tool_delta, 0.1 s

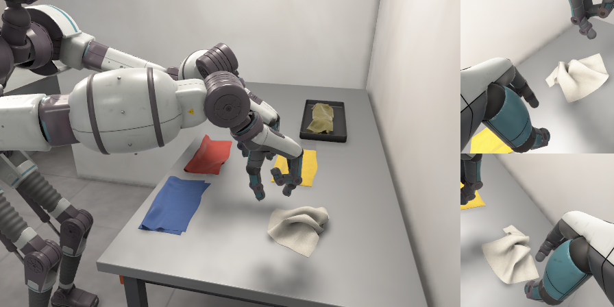R 94 430 694, -1 100 1, 97 0 26, 24, tips 22 27 153, 22 89 155, 9 54 93. L 73 439 900, 1 100 -1, -96 1 28, 25, tips 21 -26 153, 22 -90 155, 8 -54 93. Base. Camera 1435, 0 44 90, 100 0 0

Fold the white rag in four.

R493520512500500491499t500500500i500500500m500500499 L500481507500500501499t500500500i500500500m500500499 B500500500
